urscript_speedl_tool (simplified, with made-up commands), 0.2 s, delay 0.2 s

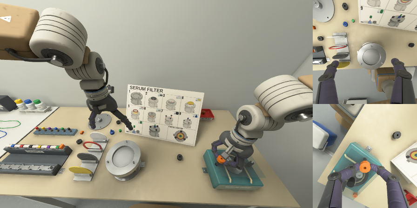R 258 429 185, 0 100 0, -55 0 83, 20, tips 0 -18 146, 0 18 146. L -176 325 262, 0 100 0, 100 0 -4, 126, tips 0 75 146, 0 -74 147. Base. Camera 555, 0 63 78, 100 0 0

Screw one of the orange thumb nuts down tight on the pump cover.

right: speedl(in_tool([0.003, -0.001, 0.003, 0.01, 0.01, -1.54]), a=5)
right: rq_move(200)
right: set_thumb([0.000, -0.026, 0.003])
right: set_index([0.000, 0.027, 0.002])
left: speedl(in_tool([0.000, -0.002, 0.000, 0.00, 0.00, 0.00]), a=5)
left: rq_move(0)
left: set_thumb([0.000, 0.000, 0.000])
left: set_index([0.000, 0.000, 0.000])
set_base([0.000, 0.000, 0.00])
